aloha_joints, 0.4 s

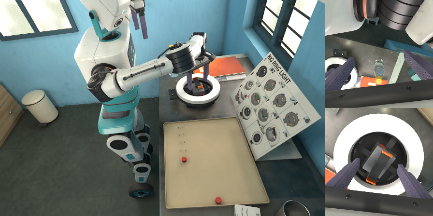R joints 108 6 -111 84 -70 74 132, 460 11 102, 0 0 -100, -87 -49 0, 98. L joints 133 59 -69 132 -31 111 -69, 184 223 342, 0 0 -100, -35 94 0, 128. Torso joints 405. Base. Camera 294 -822 789, -4 70 -71, 99 -6 -11
[2.318, 1.022, -1.198, 2.303, -0.533, 1.943, -1.202, 1.00, 1.880, 0.113, -1.939, 1.460, -1.214, 1.290, 2.300, 0.76, 0.405, 0.000, 0.000, 0.000]

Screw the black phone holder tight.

[2.318, 1.021, -1.198, 2.302, -0.533, 1.943, -1.202, 1.00, 1.822, 0.132, -1.863, 1.456, -1.284, 1.352, 1.359, 0.76, 0.405, 0.000, 0.000, 0.000]
